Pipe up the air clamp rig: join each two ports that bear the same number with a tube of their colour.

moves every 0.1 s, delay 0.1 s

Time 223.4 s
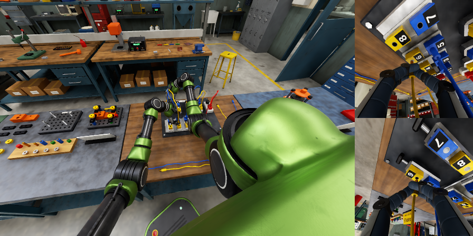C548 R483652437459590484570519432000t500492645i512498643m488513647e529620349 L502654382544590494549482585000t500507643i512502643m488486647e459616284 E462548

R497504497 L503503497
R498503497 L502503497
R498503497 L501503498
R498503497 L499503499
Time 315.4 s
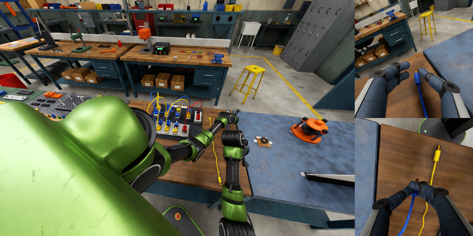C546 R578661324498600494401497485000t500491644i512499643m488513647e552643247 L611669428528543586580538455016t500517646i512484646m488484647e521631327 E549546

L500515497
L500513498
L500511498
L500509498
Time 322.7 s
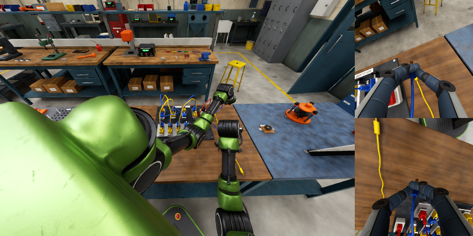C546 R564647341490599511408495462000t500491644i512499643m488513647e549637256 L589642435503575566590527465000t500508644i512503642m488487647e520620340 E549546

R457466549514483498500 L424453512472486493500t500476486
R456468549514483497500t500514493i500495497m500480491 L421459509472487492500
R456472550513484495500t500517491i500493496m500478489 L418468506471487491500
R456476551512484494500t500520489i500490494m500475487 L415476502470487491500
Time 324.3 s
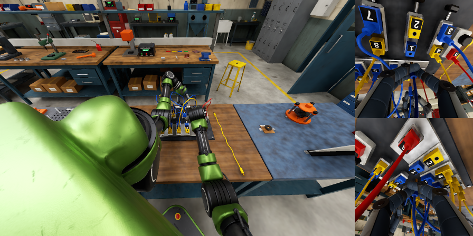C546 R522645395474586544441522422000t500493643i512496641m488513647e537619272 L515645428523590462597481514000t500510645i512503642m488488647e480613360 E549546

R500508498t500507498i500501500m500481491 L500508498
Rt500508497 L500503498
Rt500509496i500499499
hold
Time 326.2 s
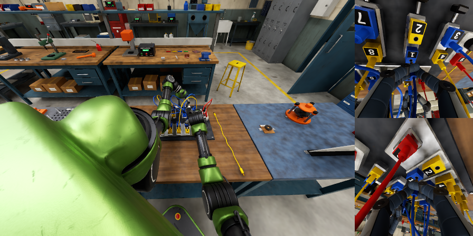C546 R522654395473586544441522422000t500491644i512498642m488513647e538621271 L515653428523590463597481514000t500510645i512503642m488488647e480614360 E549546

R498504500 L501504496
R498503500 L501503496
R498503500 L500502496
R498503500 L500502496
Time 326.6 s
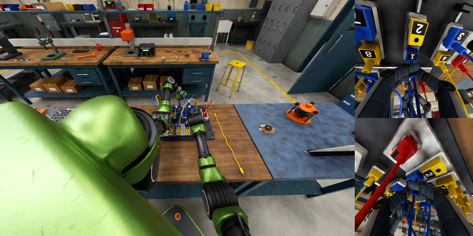C546 R522656395474586544441522423000t500491644i512498642m488513647e537621271 L516655427523590463597481514000t500510645i512503642m488488647e480615359 E549546

R499505499 L500503497
R500506498t500513494i500496498m500479490 L500503499
Rt500516492i500493497m500477489
Rt500519490i500491495m500475487
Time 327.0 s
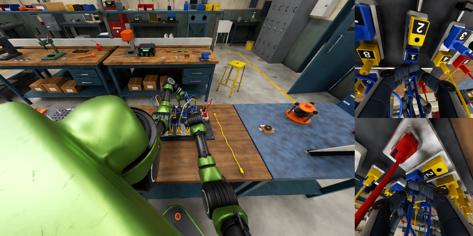C546 R522656396474585545441522423000t500491644i512498642m488512646e537620272 L516657427523590463597481514000t500510645i512503642m488488646e480615359 E549546

Rt500521488i500490494m500472485 L499501499t500488495i500503499m500519491
Rt500524486i500488492m500470483 Lt500485493i500505497m500522489
Rt500525485i500487492m500469482 Lt500482491i500508496m500524488
Lt500479489i500510494m500526486
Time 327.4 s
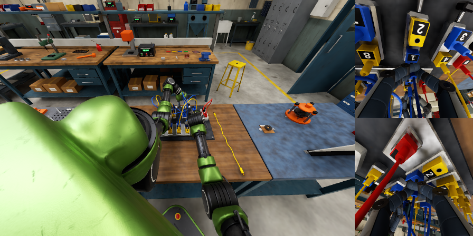C546 R522656396473585545441522423000t500493643i512496641m488512646e537621272 L516657428523590463597481514000t500509645i512503642m488488646e480615360 E549546

Rt500524486 Lt500477487i500511493m500529484
Lt500474485i500513492m500531482
hold
hold
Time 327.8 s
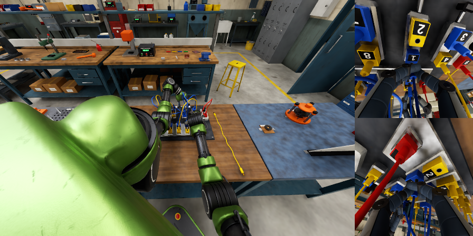C546 R522656396473585545441522423000t500493643i512495641m488512646e538621272 L516657428523590463597481514000t500508644i512505641m488488646e480615360 E549546

R501502497
R501499497
R501494496
R502489495
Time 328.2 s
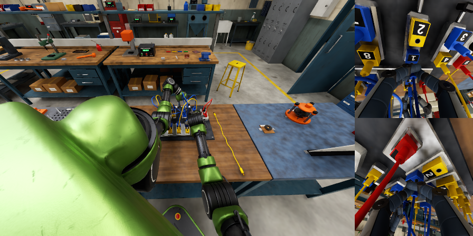C546 R522656396473585545441522423000t500493643i512495641m488512646e538621272 L516657428523590463597481514000t500508644i512506641m488488646e480615359 E549546

R502486495t500522488i500490494m500470484
R502487495t500517492i500494497m500474487
Rt500511496i500499499m500479490
R501495497t500508497i500501500m500481491
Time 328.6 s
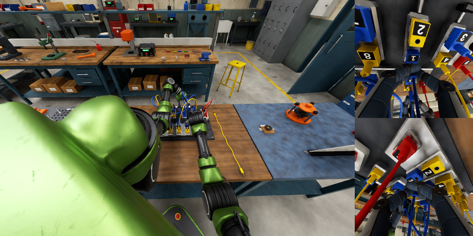C546 R522653395474586544441522423000t500492643i512495641m488512646e538621271 L516657427523590462597481514000t500508644i512506641m488488646e480615359 E549546

hold
Rm500482492
hold
hold
R500504500500499500500
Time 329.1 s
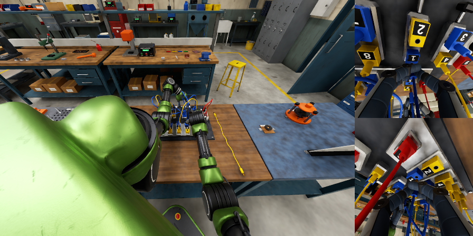C546 R523652394474586544441522423000t500491644i512497642m488512647e538622271 L516657427523590463597481514000t500508644i512506641m488488646e480615359 E549546

R501509500
R500510501
R498508502
R497504503
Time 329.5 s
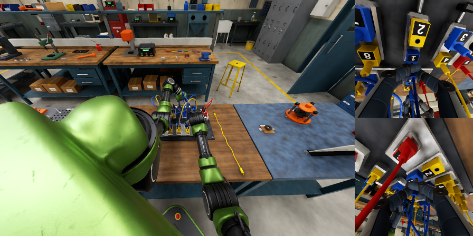C546 R523654395473586544441522422000t500491644i512497642m488512647e538622271 L516657427523590463597481514000t500508644i512506641m488488646e480615359 E549546

R496504502
R497503502
R497503502
R499503500
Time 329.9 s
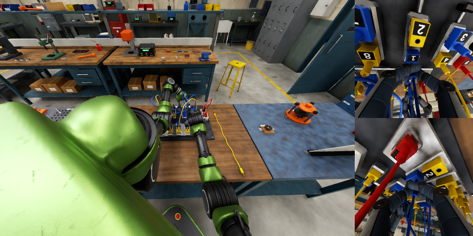C546 R522656396473586544441522422000t500491644i512497642m488512647e538620272 L516657427523590463597481514000t500508644i512506641m488488646e480615359 E549546

R501503497
hold
Rt500511495i500498499m500480491
Rt500514493i500495497m500478489
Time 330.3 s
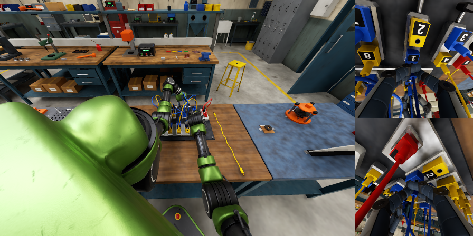C546 R522657396473586544441522422000t500491644i512497642m488512646e538620272 L516657427523590463597481514000t500508644i512506641m488488646e480615359 E549546

Rt500517491i500493496m500476488
Rt500520489i500491495m500473486
Rt500523487i500489494m500471484
Rt500525485i500488492m500469482
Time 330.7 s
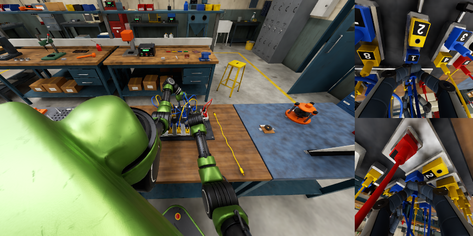C546 R522657396473586544441522422000t500492644i512496641m488512646e538620272 L516657427523590463597481514000t500508644i512506641m488488646e480615359 E549546

Ri500488493
hold
Rt500524486
R500503499 L501502498
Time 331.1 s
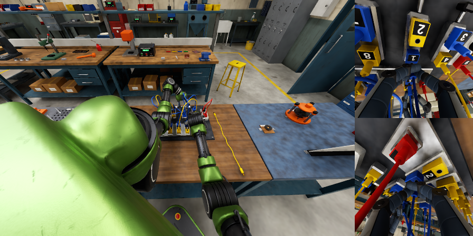C546 R522657396473586544441522422000t500493643i512495641m488512646e538620272 L516657427523590463597481514000t500508644i512506641m488488646e480615359 E549546

R499505499 L501504497
R499508499 L501506497m500532481
R499509499 L500507497
R500509499 L500507497
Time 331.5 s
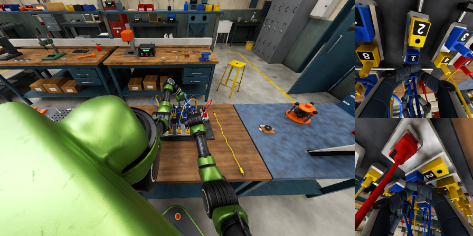C546 R522658397473585545441522422000t500493643i512495641m488512646e538620272 L516658427523590463597481514000t500508644i512506641m488488646e480615359 E549546

Lt500472481m500528486
hold
hold
hold
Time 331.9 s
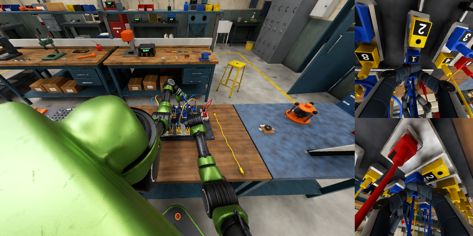C546 R522659397473585545441522422000t500493643i512495641m488512646e538620273 L516658427523590463597481514000t500507643i512505641m488487647e480616359 E549546

L501503499
hold
hold
hold
R500501499t500515493i500493496m500480491 L500500498t500475484i500510493m500528486
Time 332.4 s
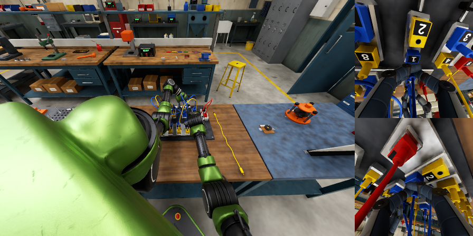C546 R522659397473585545441522422000t500493643i512495641m488512646e538620273 L516658428523590463597481514000t500507643i512505641m488487647e480615360 E549546

R500499499500500500500t500503499i500499499m500496499 L500497498t500486492i500500498m500518492
R500498499t500499500i500501500m500501500 Lt500502500i500486504m500505498
R499497499t500498500i500502500m500502500 L500497498501500500500t500510503i500480506m500498500
R498491499497500498500t500497500i500503500m500503500 L500493497504500502500t500510503
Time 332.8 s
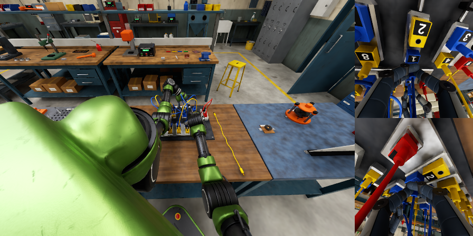C546 R522658397473585544441522422000t500491644i512496641m488514647e538620272 L516658427523590462597482514000t500508643i512502641m488486647e480616359 E549546

R497484499495500497500i500504500m500503499 L501489495508500505500t500509503i500489503
R497484499 L501486494511500507500t500504501
R498490498497500498500t500498500i500507502m500501500 L501486495512500507500t500501500
Rt500497501i500512504m500498501 L501489496509500505500t500499500
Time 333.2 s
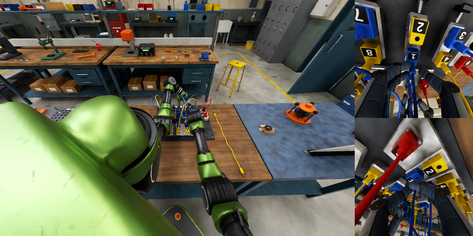C546 R521655396475588541442520421002t500489644i512499641m488517646e537617274 L516656426519593469598485513016t500518646i512485647m488484647e481620355 E549546

Rt500496501i500513504m500498500
Ri500510504 Lt500499500
Ri500507502
hold
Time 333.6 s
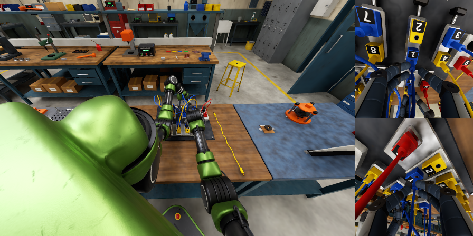C546 R521654396476588540442520421012t500485645i512512646m488515646e536616274 L516653426514596476599488512015t500517646i512485647m488484647e482623353 E549546

Rt500499501
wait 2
Rt500505500i500496501m500496501 L499500498t500494500i500505500m500506500
Rt500506500
Rt500506500i500496500m500495500 L499500498500500501500t500494500i500506500m500506500
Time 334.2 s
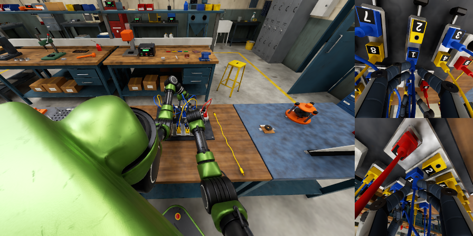C546 R521654396476588540442520421011t500486646i512514647m488514647e536616274 L516654426514596476599488512011t500514646i512486647m488487647e482623353 E549546

Rt500506500i500494500m500494500 Lt500494500i500506500m500506500
R500499497t500506500i500494500m500494500 Lt500494500i500506500m500506500
Ri500495500m500494500 Lt500498499i500501499m500502499
Rt500501499i500494499m500493499 Lt500489495i500508497m500509496
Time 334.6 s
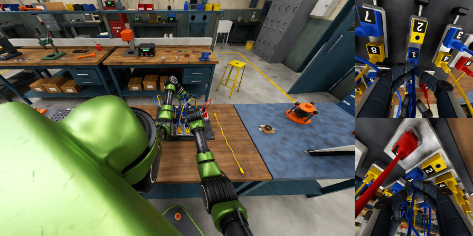C546 R521654396476588540442520421000t500492646i512508647m488509648e536616274 L516654426514596476599489512000t500508646i512493647m488492648e482623353 E549546

Ri500494500m500497499 Lt500481490i500514494m500516493
R500501499t500501499i500495500 L500501499t500483492i500512495
R500503499t500509497i500496498m500492497 L500503499m500515494
R500506499t500521489i500488492m500482491 L500506499
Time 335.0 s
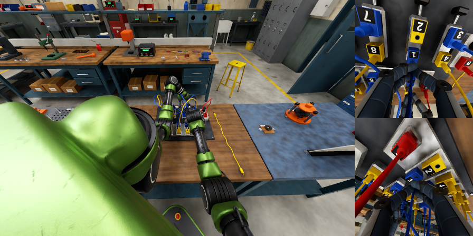C546 R521654396476588540442520421000t500491646i512502647m488508648e536616274 L516654426514596476599489512000t500504644i512498645m488493647e482623353 E549546

R500510499t500531480i500480486m500473485 L500509499t500483491i500510495m500516492
R501513499500500500500t500532477i500479486m500471483 L500513499t500480488i500513493m500519490
R501516499t500531478i500481488 L500516500t500478486i500515491m500521488
R501519499 L499519500t500476484i500517490m500523487
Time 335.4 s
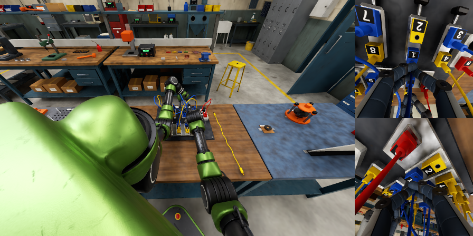C546 R521655398475588541442521421000t500495644i512497643m488508648e536616276 L516655427514596476599488512000t500503643i512499645m488495646e483623355 E549546

R501522499t500530479 L499521500t500474482i500519488m500524486
R501525499 L498524500t500473482i500520488m500525486
R502528499 L498525500
R501529499 L497527501i500519489
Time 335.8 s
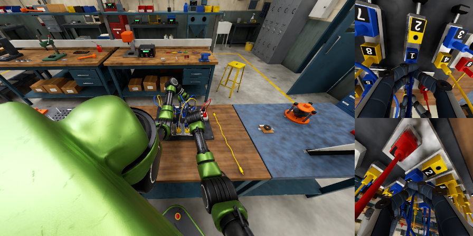C546 R521657399475587543442521422000t500495644i512497643m488508647e536616277 L517656428514596477599488512000t500502642i512500643m488496645e482623356 E549546

R500530499 L496529501
L496530501
R500530500
hold
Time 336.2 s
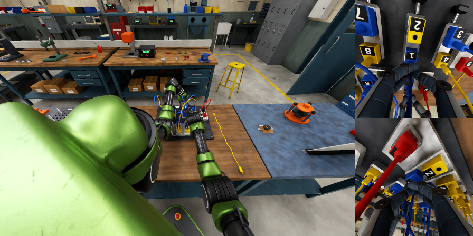C545 R521657400474586544442522422000t500495644i512497643m488507647e536616279 L517657429515596478599488512000t500501641i512501643m488497645e482623358 E549546

R500530500
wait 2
R500513499498500499500t500527483i500487492m500474486 L497512500499500501500t500479487i500514491m500519489
R500499498500500500500t500511493i500501498m500489493 L500498498500500500500t500494496i500500498m500505496
R500496498t500492500i500517502m500506498 L500495498t500513503i500484503m500489501
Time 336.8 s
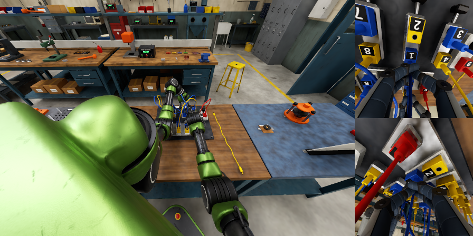C545 R520656400474586544441522422000t500495644i512497643m488507647e536616278 L517656429515596478599488512000t500501641i512502643m488497645e482623357 E549546

R500495498t500485502i500522504m500512500 Lt500520505i500479504m500483502
Rt500482503m500514500 Lt500522505m500481503
R499494496t500485503i500511502m500511501 L497494497t500513503i500482504m500480503
R500492496501500500500t500495501m500504500 L496492499t500504501i500483504m500484503
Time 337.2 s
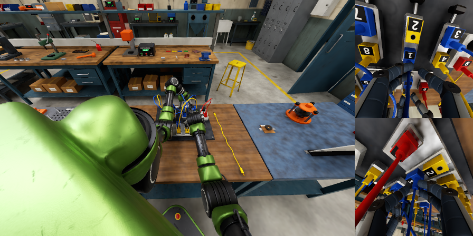C546 R521655396474586544441522422021t500480645i512518647m488519646e536619272 L517655425515596478599487512017t500520645i512488645m488484646e482624352 E549546

R501487496t500500501 L497487501i500493501m500496500
R505475493t500502500m500499500 L496475506t500499500i500499500m500503500
R508461489 L495462510i500502500
R512447482499501499500 L495446515501501501500m500504500
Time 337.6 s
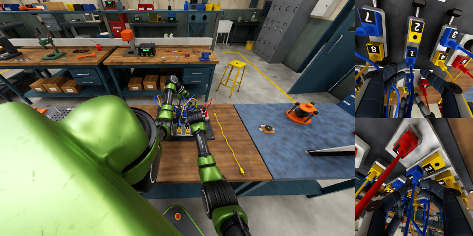C546 R522650395474586545441523422025t500478646i512520647m488521646e537620271 L517650426515596478599487512027t500521646i512478647m488477647e483623353 E549546

R515439475497501498500 L498435519503501501500i500502500
R521443464493503495500 L511433522506504502500
R528453454488504493500 L527438524510506504500
R536472444482506490500 L548451522513510505500
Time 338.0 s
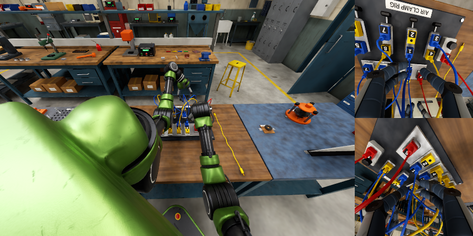C546 R527632387478588542440521423025t500479646i512520647m488520646e539621271 L517630433513597481599488509024t500521646i512480647m488480647e483612361 E549546

R544489439477508489500 L563465518516512507500
R551504437474510490500 L573480509516513507500
R556513439473511491500 L577491499515513507500
R560519441473511493500 L577501489513513506500
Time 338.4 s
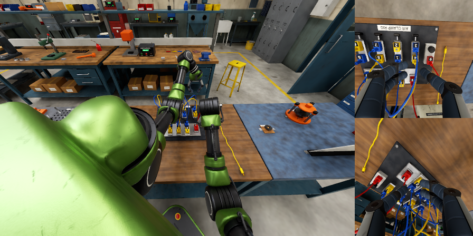C546 R542628367491597521435510424025t500479646i512520647m488520646e541623270 L537619440504600496600496494024t500521646i512480647m488480647e495598365 E549546

R561522442474510495500 L577508480511512506500
R563525443474510496500 L576514474510511505500
R564525445474510497500 L575518470510511505500
R565526446474511497500 L574520467511510504500
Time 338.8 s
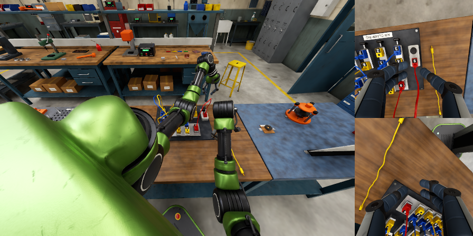C546 R562636348497600493427493432025t500479646i512520647m488520646e548625268 L562622434497600508598504481024t500521646i512480647m488480647e510597361 E549546

R565526447474511497500 L574522466512510503500
R565526447475510496500 L573522465512509502500
R564526447475510495500 L571523463513509501500
R564526446476509495500 L570524462514508500500
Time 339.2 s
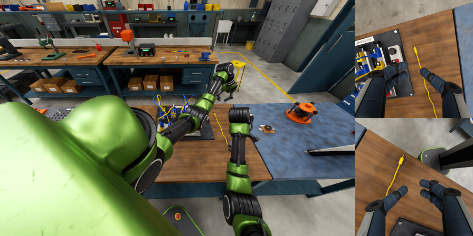C546 R581643333498595468420479444025t500479646i512520647m488520646e557628265 L583629426495598520595510472024t500521646i512480647m488480647e523601352 E549546

R563525446476509495500 L568524460515508499500
R563524445475509496500 L567524459515509499500
R561524443475508496500 L566523457516509499500
R558523443475508496500 L562522457516508499500
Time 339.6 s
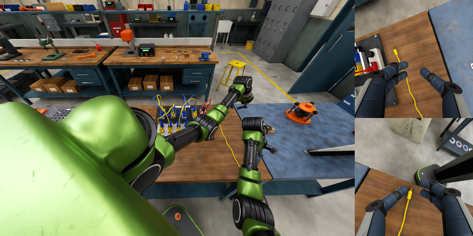C546 R604652313497580440413469462025t500479646i512520647m488520646e565630261 L609638413498593538592516464024t500521646i512480647m488480647e533606341 E549546

R553522446477507495500 L557519458516508499500
R542517456481506496500 L545514465514506499500
R530512467486505496500 L532510474510504500500
R517506481 L517505485506502500500
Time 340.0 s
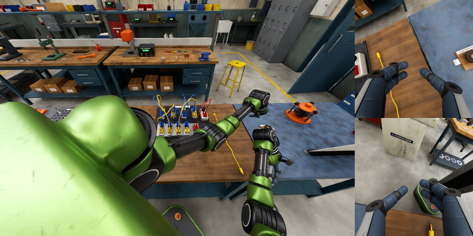C546 R621659296494563422409465478025t500479646i512520647m488520646e572631258 L627644401502585553589523460024t500521646i512480647m488480647e540609329 E549546

R507503491
L501500498
hold
hold
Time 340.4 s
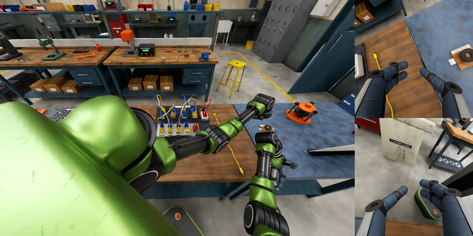C546 R624660293494559420408466482025t500479646i512520647m488520646e574632256 L630645398503583556588524460024t500521646i512480647m488480647e542610326 E549546

hold
hold
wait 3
B498502505
B494506519
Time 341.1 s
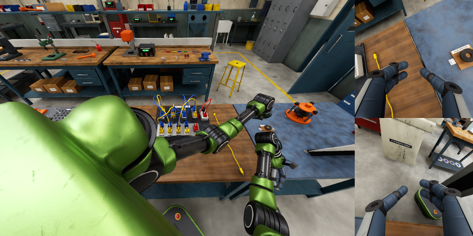C546 R624660293494559420408466482025t500479646i512520647m488520646e574632256 L630645398503583556588524460024t500521646i512480647m488480647e542609326 E549546

L497499499 B489511537
B485514550
B484515552
B486513543
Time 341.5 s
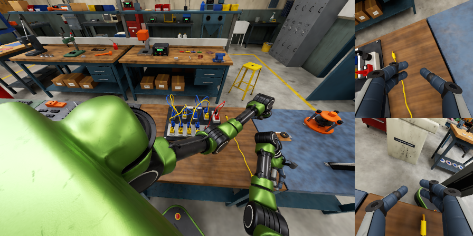C546 R623660293494559420408466482025t500479646i512520647m488520646e575632255 L630645398502583556588524460024t500521646i512480647m488480647e545610325 E549546

B492508526
hold
R506502496500500501500
hold
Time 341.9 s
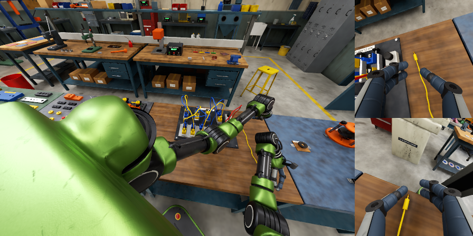C546 R625660293494559420408466481025t500479646i512520647m488520646e576632256 L632645398503583556588524460024t500521646i512480647m488480647e544609326 E549546

L499499500
hold
hold
hold
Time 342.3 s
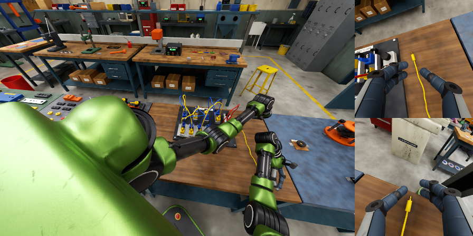C546 R624660293494559419408466481025t500479646i512520647m488520646e574632256 L630645398503583556588524460024t500521646i512480647m488480647e542610326 E549546

hold
hold
hold
hold
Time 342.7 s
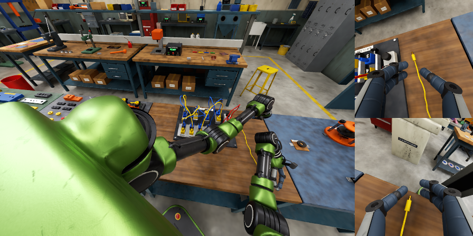C546 R624660293494559419408465482025t500479646i512520647m488520646e574632257 L630645399503583556588524460024t500521646i512480647m488480647e542609327 E549546

hold
hold
R499499503t500504499i500498500m500498500
R498501508t500514495i500489497m500490497
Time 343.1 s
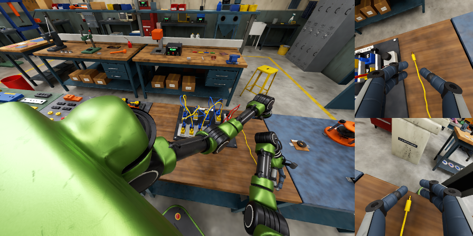C546 R624660293494559419408466482024t500479646i512520647m488520646e574632256 L630645399503583556588524460024t500521646i512480647m488480647e542610326 E549546

R498505514t500504498i500497499m500498499
R497510517t500514494i500489496m500489496
R497516514t500495503i500503502m500502502
R498520509t500494503
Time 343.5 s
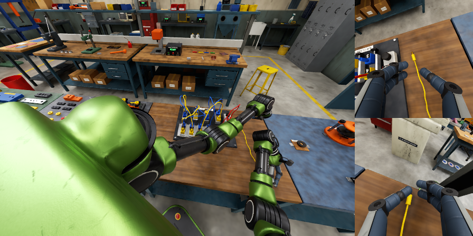C546 R623662297494559419408465482005t500491641i512512644m488512644e575629260 L630645399503583556588524460024t500521646i512480647m488480647e542610326 E549546

R498519503
R499514500
Ri500501500
hold
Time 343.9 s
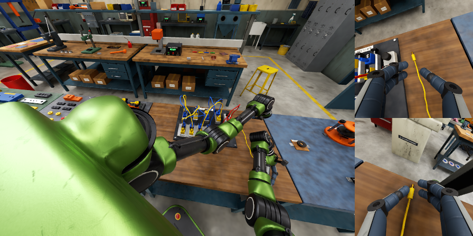C546 R623668299494559419408465482017t500482645i512516647m488516647e575626262 L630645398503583556588524460024t500521646i512480647m488480647e542610326 E549546

hold
hold
R500503499500499499500i500499500m500499500
R500507498t500501500
R499512497
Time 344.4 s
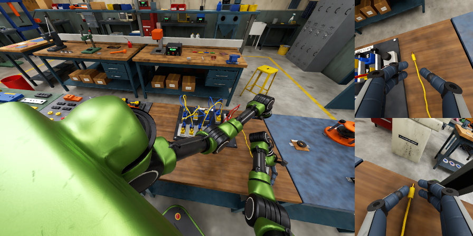C546 R623669299495559419408466481017t500482645i512517647m488516647e575627261 L630645398503583556588524460024t500521646i512480647m488480647e542610326 E549546

R499514496
R499514497
R500513498
R500511498m500501500
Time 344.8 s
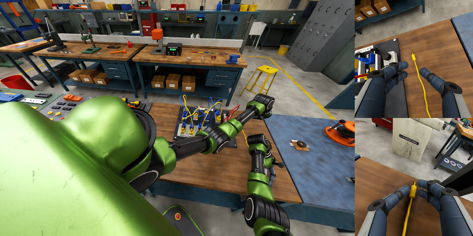C546 R623674299495559419408466481016t500483645i512516647m488515647e574627261 L630645399503583556588524460024t500521646i512480647m488480647e542610326 E549546

R499510498
R499508499
R499506499
R499505499
